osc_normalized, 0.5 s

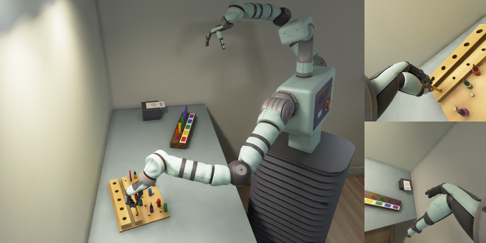R 490 21 496, 0 0 -100, 100 0 0, 81, tips 13 -10 103, 18 89 104, 3 90 105. L 346 755 92, 0 0 -100, -51 -86 1, 0, tips 12 -34 104, 20 -45 105, 6 -47 105. Base. Camera -313 1270 934, 55 -66 -51, -78 -63 -2

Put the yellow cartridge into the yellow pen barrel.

[0.000, 0.000, 0.000, 0.000, 0.000, 0.000, -1.00, 0.000, 0.000, 0.000, 0.000, 0.000, 0.000, 0.000, 0.000, 0.000, 0.176, -0.422, 0.314, 0.004, 0.001, -0.203, 1.00, 0.000, 0.000, 0.000, 0.000, 0.000, 0.000, 0.000, 0.000, 0.000, 0.000, 0.000, 0.000]
